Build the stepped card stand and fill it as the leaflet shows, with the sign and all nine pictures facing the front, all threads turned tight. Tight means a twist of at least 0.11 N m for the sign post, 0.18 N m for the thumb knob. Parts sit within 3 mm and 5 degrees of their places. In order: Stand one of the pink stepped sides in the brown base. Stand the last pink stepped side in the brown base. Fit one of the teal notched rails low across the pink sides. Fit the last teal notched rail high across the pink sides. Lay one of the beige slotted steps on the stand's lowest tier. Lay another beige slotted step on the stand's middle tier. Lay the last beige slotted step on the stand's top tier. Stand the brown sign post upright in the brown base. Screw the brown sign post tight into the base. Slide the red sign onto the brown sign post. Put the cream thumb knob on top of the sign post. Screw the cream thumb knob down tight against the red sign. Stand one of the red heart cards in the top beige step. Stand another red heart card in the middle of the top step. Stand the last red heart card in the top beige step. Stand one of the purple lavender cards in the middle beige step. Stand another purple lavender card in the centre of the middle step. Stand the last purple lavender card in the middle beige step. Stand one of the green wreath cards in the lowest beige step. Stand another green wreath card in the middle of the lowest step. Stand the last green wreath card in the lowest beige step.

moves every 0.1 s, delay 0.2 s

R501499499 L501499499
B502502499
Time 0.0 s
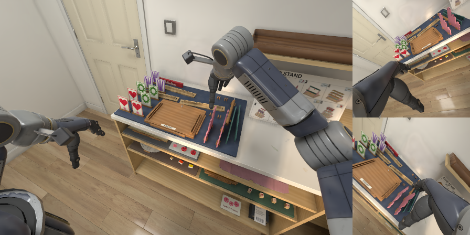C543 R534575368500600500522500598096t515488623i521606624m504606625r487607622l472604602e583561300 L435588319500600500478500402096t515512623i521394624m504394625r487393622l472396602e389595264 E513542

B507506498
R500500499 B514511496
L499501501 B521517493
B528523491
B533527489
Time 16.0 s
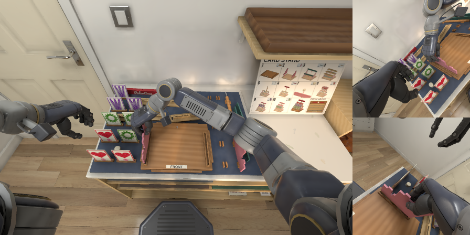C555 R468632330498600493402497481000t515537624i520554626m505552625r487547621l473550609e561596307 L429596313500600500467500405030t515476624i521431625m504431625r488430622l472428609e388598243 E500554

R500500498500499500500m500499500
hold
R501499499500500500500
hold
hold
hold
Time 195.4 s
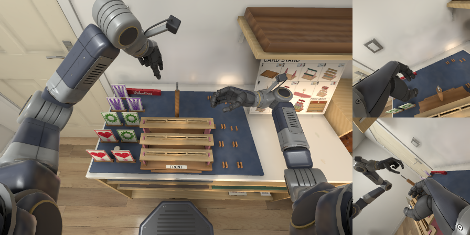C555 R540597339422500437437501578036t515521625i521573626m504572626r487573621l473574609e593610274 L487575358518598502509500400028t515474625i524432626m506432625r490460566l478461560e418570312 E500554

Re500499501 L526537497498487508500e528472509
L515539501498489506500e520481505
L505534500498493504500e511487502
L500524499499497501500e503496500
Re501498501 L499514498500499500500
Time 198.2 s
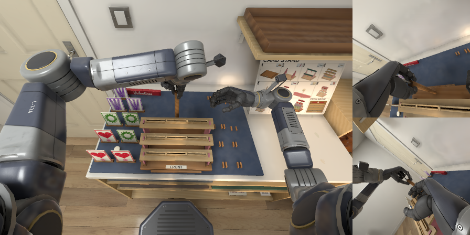C555 R539598339422500437437501578036t515521625i521573626m504572626r487573621l473574609e593610274 L502596352500600500536500407011t515468625i524443626m506441626r490460566l478461560e433551319 E500554

Lt503475490m499511494r500500497
Lm499512494r500500497l500500497
Lr500500497
hold
L499499500500512500500m500511495r500499497l500499498
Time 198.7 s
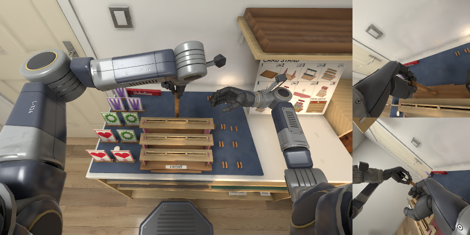C555 R539597339422500437437501578036t515521625i521573626m504572626r487573621l473574609e592610274 L502596352500600500536500407008t515465625i524443626m506441625r490460562l479461556e433551319 E500554

L499499500500534500500e465500491
Re500501501 L498499499500549499500
L498499499500553499500r500499498l500499498
L499499500500552499500e460510482
L499499500500548499500
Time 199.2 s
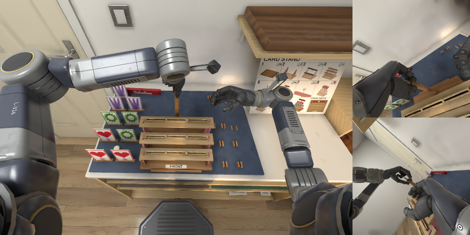C555 R539596339422500437437501578036t515521625i521573626m504572626r487573621l473574609e593610274 L502595352500600499493499400008t515465625i524443626m506441625r490459558l478459553e421550316 E500554

L500499500501545499500t501476491r499499499e481513489
L500499500501544499500
L500499500500544499500
L500499500500545499500
L500499500500548499500
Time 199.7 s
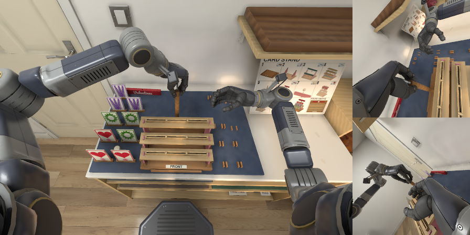C555 R539597339422500437437501578036t515521625i521573626m504572626r487573621l473574609e593610274 L502595352499600500418499443008t516465625i524443626m506441625r490458556l478459551e408557310 E500554

L500499500500551500500e532505515
L501499500500553500500
L501499499500554499500t501484495i498507497m500507497r500499500e547485519
L501499499500555499500t500496499i499502499m500502499r500499500
L501499499500542500500t500501500i500499500m500499500r500501500
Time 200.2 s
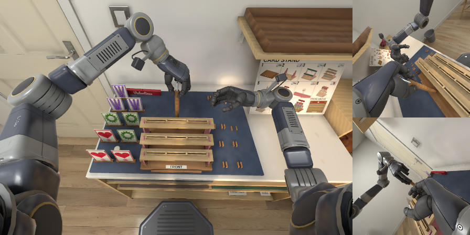C555 R539597339422500437437501578036t515521625i521573626m504572626r487573621l473574609e593610274 L501596352499600500405499531008t516465625i525443626m506441625r490458556l478459551e422563315 E500554

L501499498500500500500t500502500i500498500m500498500r500501500e502498501
L500499498500463500500t499503500i500497500m500496500e462508491
L497499498500448500500t499503499i500495500m500494500r500500501l500500501
L498498498500446499500t499506499i499492500m500494500r500500503e453507482
L500498498500448499500i499494500r500501503l501502505
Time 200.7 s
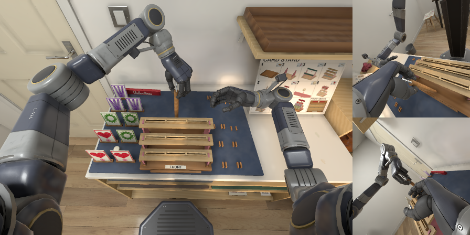C555 R539597339422500437437501578036t515521625i521573626m504572626r487573621l473574609e592610273 L501596352499600500417499556016t516469625i525439626m506438625r490458556l478459551e428559318 E500554

L501499498500450499500t500502500i499497500r500501506l500501503e470489486
L501499499500453499500r500501505l501502504
L500499499500456500500r500500504l501501503
L500499498500458500500i500501500r500500502l501501503e498485500
Re500498501 L500500498500457500500r500500502e509503505
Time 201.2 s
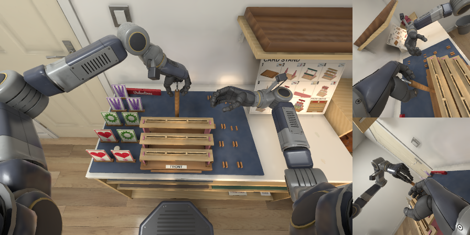C555 R539597339422500437437501578036t515521625i521573626m504572626r487573621l473574609e593610274 L502595352500600500407500463027t515474624i524432626m506432626r490460563l478460556e409556310 E500554

L500500499500456500500t500496500i500505500m500504500r500500502l500500502e520519511
L500499499500452500500t500495500i500507500m500505500
L500500499500447500500t500495500i500507500m500506500
L500499499500445501500t500495500i500507500m500506500
L500500499500445501500t500495500i500507500m500506500e553491517
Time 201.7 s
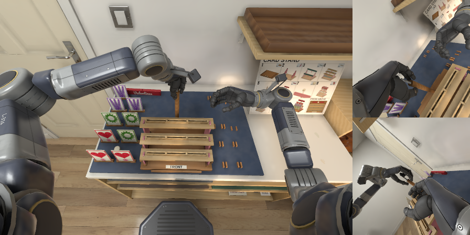C555 R539597339422500437437501578036t515521625i521573626m504572626r487573621l473574609e593610274 L502596352500600499465499406020t515471625i524437626m506436626r490460566l479461560e415557313 E500554

L500500499500445501500t500501500i500504500m500506500e554479512
L499500498499447501500t500494498i499504498m500502498l500500499e548466506
L499499497500465501500t502485495i499506497m500506496r500500497l500499498
L499498497500487501500t503477492i498509496m500510494l501500497e513492500
Lt503477492i498511496m499513494r500500497l501499497
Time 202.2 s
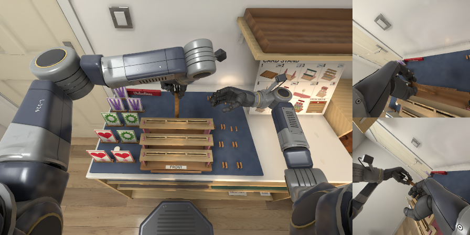C555 R539598339422500437437501578036t515521625i521573626m504572626r487573621l473574609e592610274 L502596352501600500562499422011t515469625i524444626m506441626r490460566l478461560e441547320 E500554

Lr500500497
L498498498500502500500r500500497l501499498
L499498499500521500500r500500497l500500498e481483496
L498499499500542500500r500500497l500500498
L497499498499552500500
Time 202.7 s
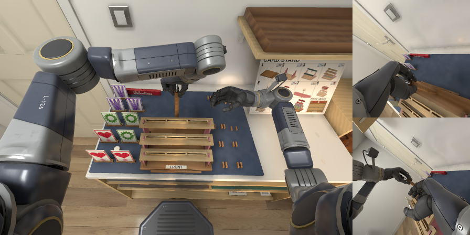C555 R539597339422500437437501578036t515521625i521573626m504572626r487573621l473574609e592610274 L502596352500600500570500428008t516465624i525444626m505441625r490460561l479460556e444545320 E500554

L498499499499555500500r500499497l500499498
L498499499500554499500e449512484
L498499499500552499500
L499499500500549499500t499479491r500499499l500499499e463517484
L499498500501545499500
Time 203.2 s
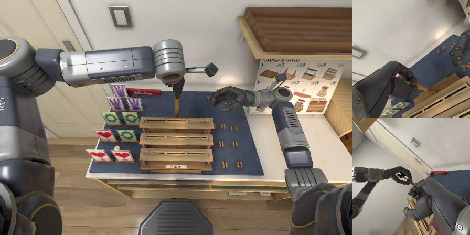C555 R539597339422500437437501578036t515521625i521573626m504572626r487573621l473574609e593610274 L502596352499600499485499401007t517465624i525445626m505441625r490459557l478459552e419543314 E500554

L499498500501543499500
L499498500500542499500t499479492r499499499l500500499
L499498501499542499500
L500498501500544499500e513520507
L500498500500546499500
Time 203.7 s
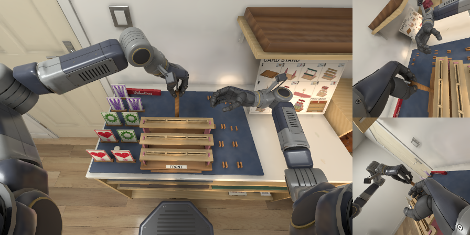C555 R539597339422500437437501578036t515521625i521573626m504572626r487573621l473574609e593610274 L502596352499600500415499447007t517465624i525445626m505441625r490458556l478458551e408553309 E500554

L500498500500548499500
L500499501499552499500e542502518
L500499500499555500500t498487496i498506498m500507497
L501499500500555500500t500498500i500501500m500501500
L501498499499538499500t500501500i500499500m500499500
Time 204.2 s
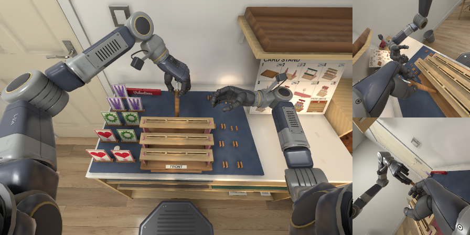C555 R539597339422500437437501578036t515521625i521573626m504572626r487573621l473574609e593610274 L501596352500600500406500533007t517465624i525445626m505441625r490457556l478458551e421560315 E500554

L501499499499495500500t500502500i500498500m500498500e497498499
L500499499500460500500t499503499i500497499m500496499
L498499498500447500500t498505499i499493499m500494500r500501502l500501501
L498499498500446499500t498507499i499489499m501494500r501503503e453505482
L500499498500449499500t498504500i498492500r500502506l501502505
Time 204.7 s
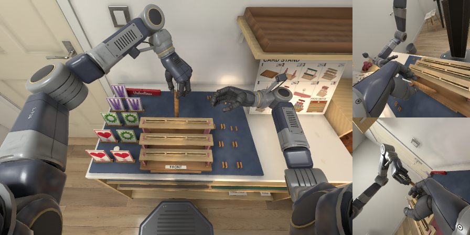C555 R539597339422500437437501578036t515521625i521573626m504572626r487573621l473574609e592610273 L501596352499600500416499554014t518469625i526441626m505439625r490457556l478458551e427559317 E500554

L501499498500452499500i499497500l501501504e471487486
L501499499500456499500i499501500r500500503
L500500499500458500500r500500502l501501504
L499500498500459500500i500501500r500500502l501501504e498483499
L499499498500458500500r500500502e507502505
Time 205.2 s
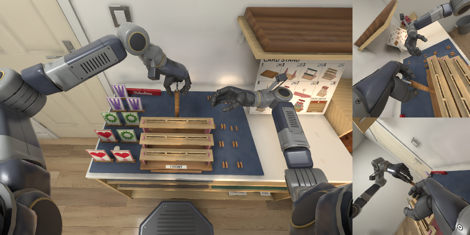C555 R539597339422500437437501578036t515521625i521573626m504572626r487573621l473574609e593610274 L502595352500600500407500464027t515474624i524432625m506433625r490460562l478460555e408555309 E500554

Re500501502 L500499499500456499500t500498500i500502500m500503500r500500503e519518511
Re500500503 L501500500500453500500t500496500i500504500m500505500e529512515
L501499499500450500500i500504500m500505500
L500500499500447501500t499497500i500505500m500505500
L500500499500445501500t499497500i500505500m500505500e552492518
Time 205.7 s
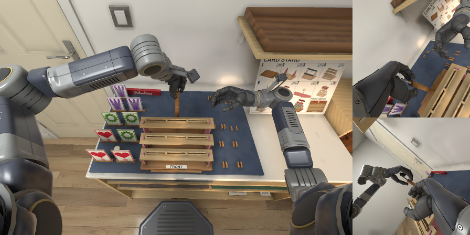C555 R539597339422500437437501578036t515521625i521573626m504572626r487573621l473574609e593610274 L502596352500600499463500407022t516473624i524435625m506436625r490460566l479461559e414555313 E500554

L500500498499445501500t500497500i500505500m500505500e552479512
Re500500501 L499500498499446501500t500496500i500505500m500501500e551465506
L499498498500478501500t500501500i500505500e524460499
L499498498500522501500t501496499i499502499m500505498r500500499e482469493
L497500498499547500500t501487496i499504498m500511495r500500497l500499498
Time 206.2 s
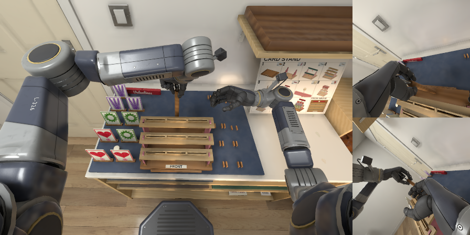C555 R539596339422500437437501578036t515521625i521573626m504572626r487573621l473574609e593610274 L502595352501600500559499420013t515469624i524442626m506441626r490460566l479461559e440545320 E500554

L497499498499554500500t502480493i498508496m500512494l501500497
L499499498500554500500t500479493i498510496r500500497l501500497
L500499498500551499500t499480493m499511495r500500497l501500498e454515484
L499498499500548499500r500500497l500500498
L499498499500544499500r500500497l500500498
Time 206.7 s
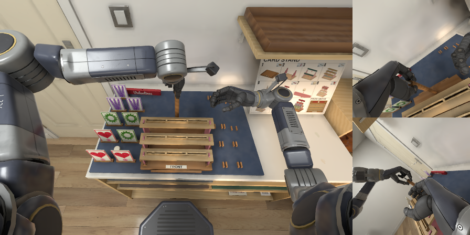C555 R539597339422500437437501578036t515521625i521573626m504572626r487573621l473574609e593610274 L502596352499600500489500401009t518467624i524443625m507442625r490460563l479461557e421540314 E500554

L499498499500541499500t498481493r500500497l500500498e483521492
L499498500500541499500
L499498500500541499500r500499498l500499498
L499498500500541499500
L499498500500544499500
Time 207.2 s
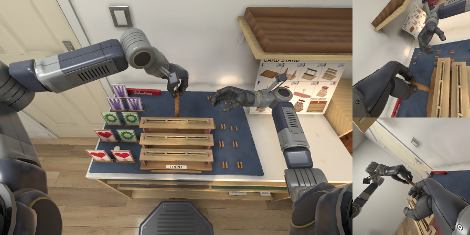C555 R539597339422500437437501578036t515521625i521573626m504572626r487573621l473574609e593610274 L502596352499600500419499442009t517466624i524443625m506442626r490460559l479461553e407551309 E500554

L500499500499547500500t497481493r500499499l500499499
L500499500499550500500
L500499500499553499500t497484494i498508497m500510496
L500499500499555499500t499493498i499504499m500504498e554488518
L500498500500554500500t500501500i500499500m500499500r500501501l500501501
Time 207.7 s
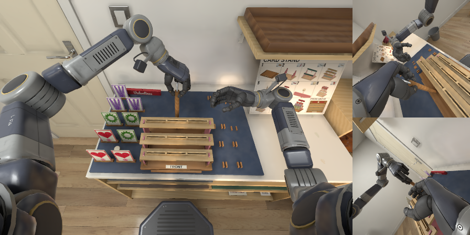C555 R539597339422500437437501578036t515521625i521573626m504572626r487573621l473574609e593610274 L502596352499600500403499523009t517466624i524443625m506442626r490459557l478459551e419561315 E500554

L501498499500537500500t500502500i500498500m500498500
L501498498499515500500t499503500i500498500m500497500
Lt500503500i500498500m500496500
Lt499506500i500493500m500493500r500500502l501500502
Lt499504500l501501504
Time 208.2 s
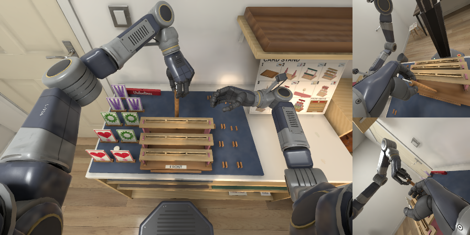C555 R539597339422500437437501578036t515521625i521573626m504572626r487573621l473574609e592610274 L501595352500600500444500583015t517469624i524439626m506439626r490460558l478460552e440556320 E500554

L499500498t498502500r500499504l500501502
Lr500500504l500500502
L499501498r500501503l500500502
Lr500501503
Ll500500502
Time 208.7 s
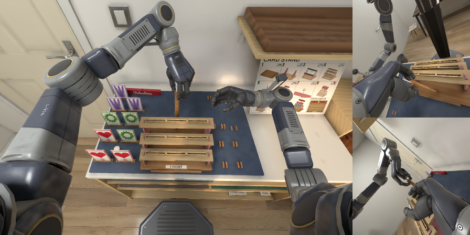C555 R539597339422500437437501578036t515521625i521573626m504572626r487573621l473574609e592610274 L502595352500600500444500583026t515474624i524433626m506432626r491460562l478461555e440556320 E500554

hold
Lr499499501l500500502
L499499499500491500500
L499500499500470500500l501500501
L498500499500453500500e448512487
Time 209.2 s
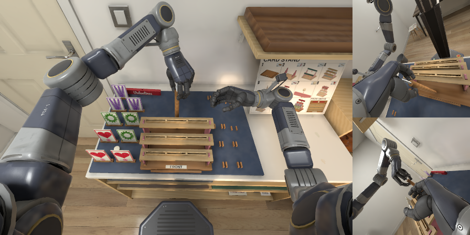C555 R539597339422500437437501578036t515521625i521573626m504572626r487573621l473574609e592610274 L502596352500600500443500582026t515474624i524432626m506432626r490460565l478461559e440556320 E500554

L497499498500446500500
L498498498500446499500e453506482
L500498498501449499500
L500499498501452499500e469488485
L500500499500455499500
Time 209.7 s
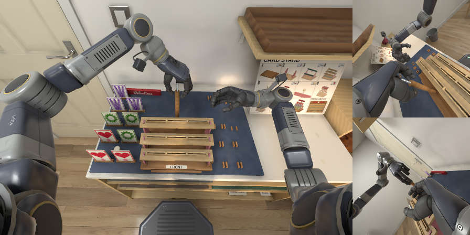C555 R539597339422500437437501578036t515521625i521573626m504572626r487573621l473574609e593610274 L502596352499600500400499507026t515474624i524432626m506432626r490460566l479461559e418561314 E500554

L500499499500458499500
L500499498500459500500e499484500
Re500499503 L500500498500458500500e509500505
L501500499500456500500t500498500i500504499m500504499e519518511
L500499500500453500500t500496500i500506499m500506499
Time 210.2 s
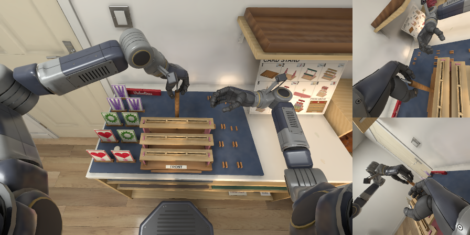C555 R539597339422500437437501578036t515521625i521573626m504572626r487573621l473574609e593610274 L501596352499600500428499431026t515474624i524432626m506432626r490460566l479461559e408552309 E500554

L500499500500450500500t500496500i500505500
L500499499500447500500t500496500i500504500m500504500
L500500498500445501500t500496500i500504500m500504500
Re500498501 L500500498499445501500t500496500i500505500m500504500e554483513
L499500498499446501500t500501500m501500500e551465507
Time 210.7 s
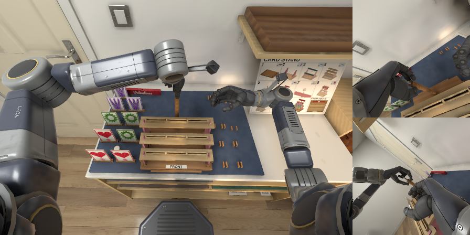C555 R539596339422500437437501578036t515521625i521573626m504572626r487573621l473574609e593610274 L502595352501600500512500401015t515469624i524439625m506439625r490460566l479461559e424554317 E500554

L499499498500478501500t500498499i499500500m500501499e522456499
L499498498500522501500t501489497i499503499m500506498r500500499l500500499e480469493
L497499498499547500500t502481494i498507497m499510496r500500497l500500497
L497499498499554500500t502479492i498510496m499512495
L498499499500554500500r500500497l501499497
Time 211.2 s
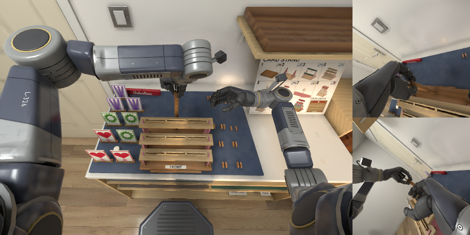C555 R539597339422500437437501578036t515521625i521573626m504572626r487573621l473574609e592610274 L501596352500600500539500408010t516466624i523442625m506440626r490460565l479461559e436539319 E500554

L499499499500553499500t499480493i498511496m500511495r500500497
L499499499500550499500t497481493l501499498e462517484
L498499500500546499500r500500497l500500498
L499499500500543499500
L499499500500542499500r500499497l500500498
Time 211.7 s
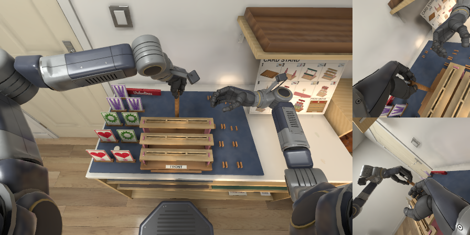C555 R539597339422500437437501578036t515521625i521573626m504572626r487573621l473574609e593610274 L502596351499600499445499417008t518465624i523443625m505441625r490460561l479459555e412545311 E500554

L499498500500542499500
L499498500500543499500
L500499500500545499500t496480492i499509496r500499499l500499499
L500499500500548499500
L500499500499551500500
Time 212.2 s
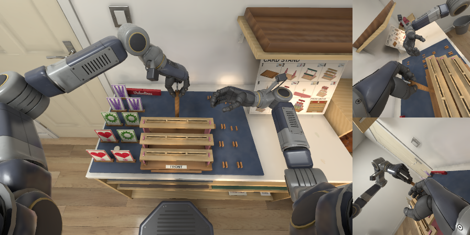C555 R539597339422500437437501578036t515521625i521573626m504572626r487573621l473574609e593610274 L502596352499600500402499483008t518465624i523443625m505441625r490459557l478459552e410558310 E500554

L501499500499554500500t497486495i498506498m500508496r500499499e551493520
R500500499 L501499500499555500500t499496499i499501500m500503499r499500500
L501498499499545500500t500501500i500499500m500499500r500501500
L502499499500505500500t500502500i500498500m500498500e509499502
L501499498500465500500t499503500i500497500m500497500e465509492
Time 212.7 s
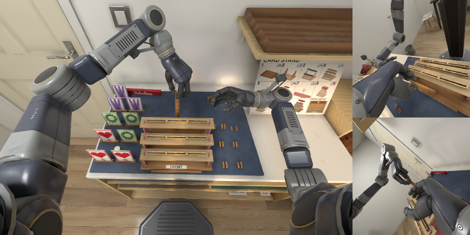C555 R539597339422500437437501578036t515521625i521573626m504572626r487573621l473574609e593610274 L501596352500600500430500571009t518466624i524443625m505440626r490458557l478459551e432559319 E500554

L498499497500448500500t499503500i500496500m500495500r500500501l500501501
L497499497500446500500t498505500i500493500m500495500r500500503l500500503e452507482
L499499498500448499500t498504500m501496500r500501503l500500503
L501499499500451499500r500501506l500501503e467491484
L501499499500454499500l500501502
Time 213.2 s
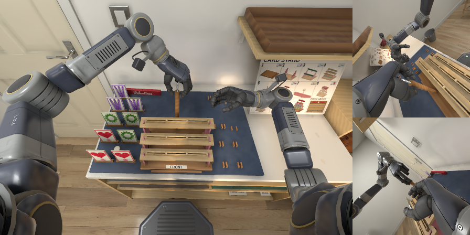C555 R539597338422500437437501578036t515521625i521573626m504572626r487573621l473574609e593610274 L502596352499600500401499511023t517472624i524435625m505434625r490459559l478459553e419561314 E500554

L500499499500457499500r500500504l501502504
L500500498500458499500
Re500500502 L500500498499457500500r500500502e507497505
L500499499500456500500t499498500i500501500m500502500l500500501e520518511
L500499500500452500500t499495500i500504500m500505500e528515515
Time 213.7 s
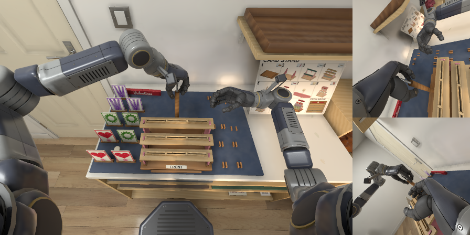C555 R539598339422500437437501578036t515521625i521573626m504572626r487573621l473574609e593610274 L501596352499600500426500433026t516474624i524433625m506433626r490460565l479461558e408553309 E500554

L500500499500448500500m500506500
L500499499500445500500t500495500i499505500m500506500
Re499499501 L500499499500444501500t500496500i499505500m500506500e552489517
Re499499502 L500500498499445501500t500496500i500505500m500506500e553473513
L500501498499446501500t500501500i500505500m500500499e552462507
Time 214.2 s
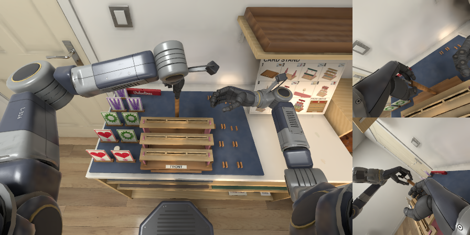C555 R539597339422500437437501578036t515521625i521573626m504572626r487573621l473574609e593610274 L502596352501600500513500401015t515469625i524438625m506440626r490460566l478461559e424556317 E500554

L499499498499461501500t501497499i500501500m500503498e537470502
L499498498500483501500t502487496i499503498m499507496r500499498l501500499
Lt502480493i498507496m499512495r500500497l501500497
Lt502484495i499507497m499511496r500500497
Li499507498r500500497l501500497
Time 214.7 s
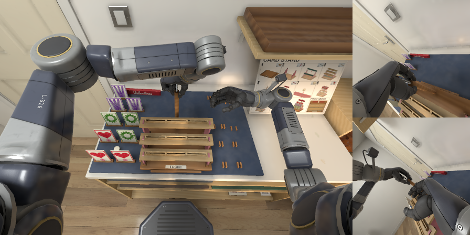C555 R539597339422500437437501578036t515521625i521573626m504572626r487573621l473574609e592610274 L501596352500600501571500430011t515466624i524442625m506440626r490460565l479461559e443543320 E500554

Lt501485495r500500497
Lm500509496r500500497l501499498
L499498498r500500497l500500498
hold
Lt500484495r500499497l500499498
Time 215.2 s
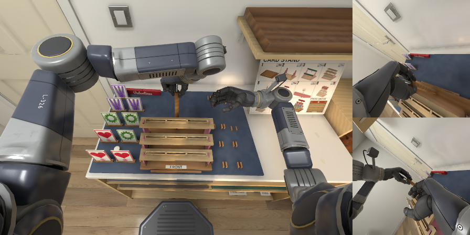C555 R539597338422500437437501578036t515521625i521573626m504572626r487573621l473574609e592610274 L502596352500600500571500429010t515466624i524442625m506441626r490460560l480461554e444543320 E500554

Lt500483494m500510495
Lt500485495m500509496l500499499
L499497499500507500500t500482494i498508497m499511495r499499499l500499499e493491498
L499498499500528500500t500480492i498509496m499512494e476482495
L498498499500546499500t501478492m499513494r499499499l500499499
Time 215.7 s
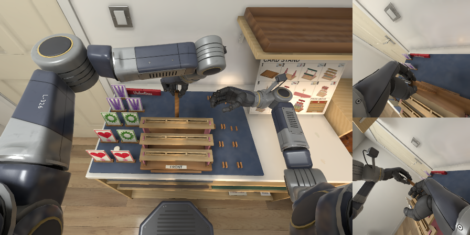C555 R539597338422500437437501578036t515521625i521573626m504572626r487573621l473574609e592610273 L502596352500600500570500428010t515466624i524442625m506441626r491459557l479460552e444543320 E500554

L498498498499553499500r500498499
L498498499500554500500
L499498499500552499500t500479492i498509497e451512484
L499498499500550499500
L499498499501547499500e466518485
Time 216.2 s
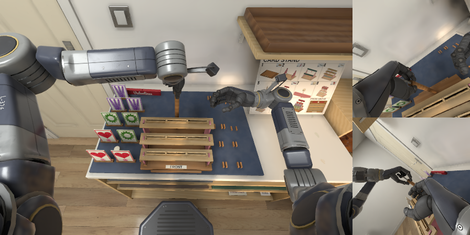C555 R539597339422500437437501578036t515521625i521573626m504572626r487573621l473574609e592610274 L502596352499600499489499401008t516466624i524442624m505442626r490457556l478458551e423541315 E500554

L499498499500543499500
L499498500500542499500t498479492
L500498500500542499500
L499498500499542499500
L500498500499544499500
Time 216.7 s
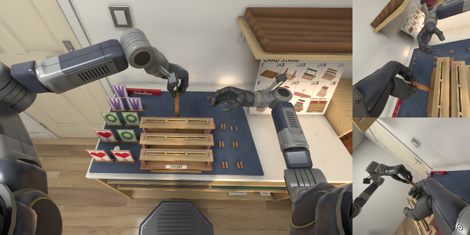C555 R539597339422500437437501578036t515521625i521573626m504572626r487573621l473574609e592610274 L502596352499600500417499444008t516466624i523442625m505442626r490457556l478458551e408550309 E500554

L500498500500546499500
L500498500500549499500
L500498500499552500500
L500498499499554500500t498489496i499505498m501506497e552489519
L501498499499555500500t500501500i500501500m500501500
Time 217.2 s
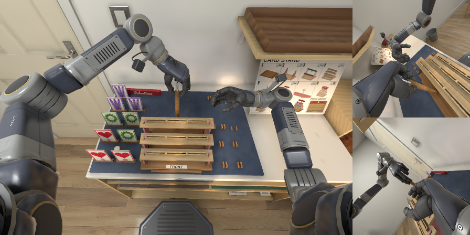C555 R539597339422500437437501578036t515521625i521573626m504572626r487573621l473574609e593610274 L501596352500600501404500528008t515465624i523442625m505442626r490457556l478458551e417562314 E500554

L501498499499530500500t500502500i500499500m500499500
L501498498500486501500t500503500i500498500m499498500
L498499498500456501500t499502500i500497500m499495500e455511488
L496499497500446500500t499505500i500493500m500491500r500501502l500501501
L498499497499446499500r500503503l500502505e454502482
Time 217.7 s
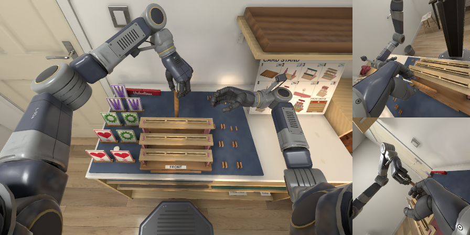C555 R539597338422500437437501578036t515521625i521573626m504572626r487573621l473574609e591610273 L501596352499600501420499560015t516470625i524439625m505440626r490457556l478458551e432559319 E500554

L500499498499448499500t500503500m502496499r500501505l500501504
L501500499500450500500r500501503l501502504
L501500499500454500500r500500502l501501504
L500500498500457499500r500500502l501501504e490478495
L500500498500458499500r500500502e500488501
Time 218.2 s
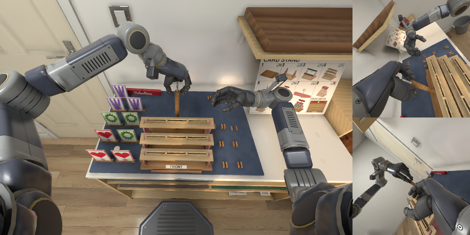C555 R539597339422500437437501578036t515521625i521573626m504572626r487573621l473574609e592610274 L502595352499600500406499466026t515474625i524433625m506432625r490459561l479461556e410558310 E500554

Re499500502 L500499498500457500500r500500502e513508508
L500499499500455500500t500494500i500505500m500505500r500501504e524518513
L500500500500450500500
L500501499499446500500t500495500i500505500m500505500r500500502
L500499499500445501500t500495500i500505500m500505500
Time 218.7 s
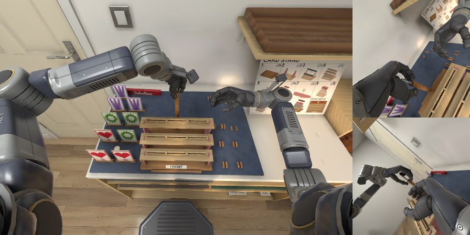C555 R539597339422500437437501578036t515521625i521573626m504572626r487573621l473574609e592610274 L502596352501600500462500408021t515471625i524435625m506435625r490460565l479461559e412557312 E500554

L500500498500445501500t500497500i500505500m500505500e554488516
L500501498499445501500t500500499i500505500m500505500e552470510
L500499498499458501500t500497499i500502500m500501500e539458503
L499498498500499501500t501488497i499503499m500504498r500500499l500499499e503463496
L498499498500538501500t502479494i498507497m499509495r500500497l500500498e467480492
